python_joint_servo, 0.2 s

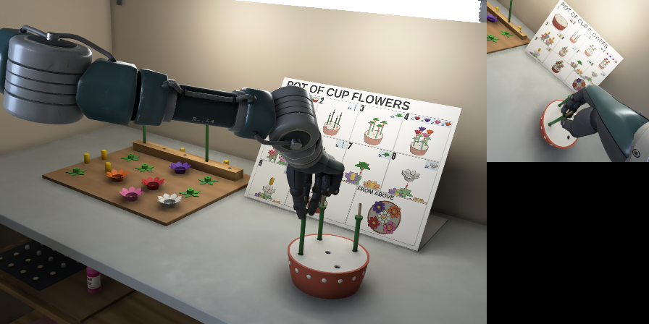R joints 99 121 -107 64 126 -53 -58, 179 -754 144, 8 1 -100, 97 -23 8, 5, tips 15 37 124, 24 59 126, 6 57 125, -10 43 56, -22 42 51. Torso joints 753. Base. Camera -699 -898 543, 90 26 -34, 29 -96 3
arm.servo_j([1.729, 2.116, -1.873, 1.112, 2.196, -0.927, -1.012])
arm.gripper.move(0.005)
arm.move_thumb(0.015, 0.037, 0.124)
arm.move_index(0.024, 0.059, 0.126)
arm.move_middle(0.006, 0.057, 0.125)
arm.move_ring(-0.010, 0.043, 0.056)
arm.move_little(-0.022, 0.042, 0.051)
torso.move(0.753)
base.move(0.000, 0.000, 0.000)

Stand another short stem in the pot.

arm.servo_j([1.742, 2.114, -1.893, 1.108, 2.198, -0.919, -1.020])
arm.gripper.move(0.000)
arm.move_thumb(0.015, 0.048, 0.120)
arm.move_index(0.022, 0.052, 0.123)
arm.move_middle(0.006, 0.052, 0.123)
arm.move_little(-0.021, 0.042, 0.051)
